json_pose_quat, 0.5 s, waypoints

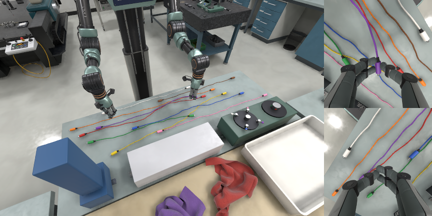R 500 -315 945, 0 0 -100, 73 68 0, 0, tips 0 -6 144, 12 4 146, -12 4 146. L 538 194 921, 0 -1 -100, -70 72 -1, 6, tips 0 12 144, 12 -11 146, -12 -11 146. Base. Camera 1071 -217 1571, -61 22 -76, 38 93 -3
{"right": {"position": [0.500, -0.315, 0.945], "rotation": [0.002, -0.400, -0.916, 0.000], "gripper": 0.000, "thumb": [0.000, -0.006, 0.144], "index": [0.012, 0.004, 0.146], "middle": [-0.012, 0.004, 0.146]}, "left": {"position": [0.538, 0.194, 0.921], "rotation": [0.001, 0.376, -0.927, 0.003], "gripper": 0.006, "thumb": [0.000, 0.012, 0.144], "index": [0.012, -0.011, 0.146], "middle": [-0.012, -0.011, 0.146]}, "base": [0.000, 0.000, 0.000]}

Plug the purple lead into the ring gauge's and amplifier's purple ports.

{"right": {"position": [0.497, -0.362, 0.940], "rotation": [0.001, -0.622, -0.783, 0.002], "gripper": 0.029, "thumb": [0.000, -0.024, 0.145], "index": [0.012, 0.022, 0.147], "middle": [-0.012, 0.022, 0.147]}, "left": {"gripper": 0.000, "thumb": [0.000, -0.006, 0.135], "index": [0.012, 0.003, 0.140], "middle": [-0.012, 0.003, 0.140]}}
